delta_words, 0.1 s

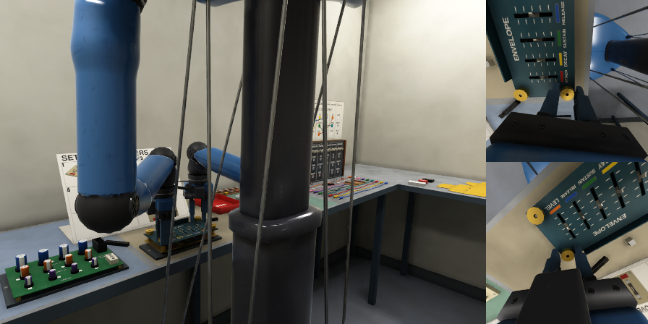R -146 352 1006, 0 100 0, -95 0 -33, 30. L -218 352 826, 0 100 0, 50 0 -86, 30. Base. Camera 408, 0 15 99, 100 -2 0

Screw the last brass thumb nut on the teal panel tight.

R right 0 ccw 4 close 30 L right 0 ccw 4 close 30 B500500500
